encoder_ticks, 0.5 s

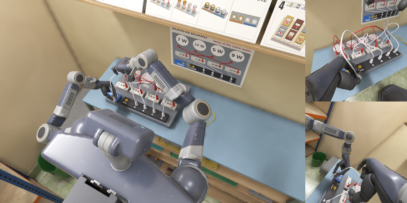R joints -20 94 -60 52 90 -70 -20, 432 291 306, 0 19 -98, 0 98 19, 41, tips 15 8 117, 15 85 118, 6 44 74, -10 40 66, -22 39 59. L joints 96 67 -72 97 96 -85 6, 386 374 135, -21 -48 -85, -98 7 20, 1, tips 14 -38 124, 26 -56 127, 6 -52 124, -10 -43 56, -22 -41 51. Torso joints 525. Base. Camera -108 -265 1202, 44 33 -83, 48 -87 -9
1816,3113,1365,2638,3067,1254,1819,41,15,8,117,15,85,118,6,44,74,-10,40,66,-22,39,59,3136,2808,1231,3154,3137,1080,2115,1,14,-38,124,26,-56,127,6,-52,124,-10,-43,56,-22,-41,51,525,0,0,2048

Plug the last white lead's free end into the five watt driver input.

2064,3080,1392,2897,3123,1152,1864,16,17,25,106,18,66,108,6,44,74,-10,40,66,-21,39,59,3089,2790,1270,2998,3133,1130,1699,0,18,-51,120,21,-41,121,6,-52,124,-10,-43,56,-21,-41,51,526,0,0,2048
